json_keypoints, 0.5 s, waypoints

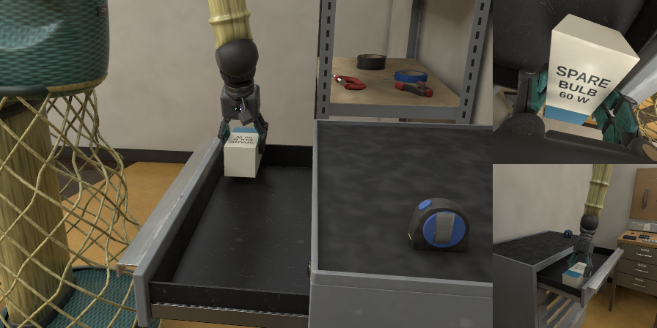R 618 -230 942, 1 37 -93, -100 1 -1, 71. Camera 769 -1290 1308, -13 92 -37, 99 13 0
{"arm": {"points": [617.0, -274.0, 1053.4, 663.6, -230.0, 942.2, 572.5, -229.5, 941.5]}}

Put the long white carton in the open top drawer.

{"arm": {"points": [613.2, -271.6, 1019.5, 660.2, -226.1, 909.3, 570.3, -225.7, 907.8]}}
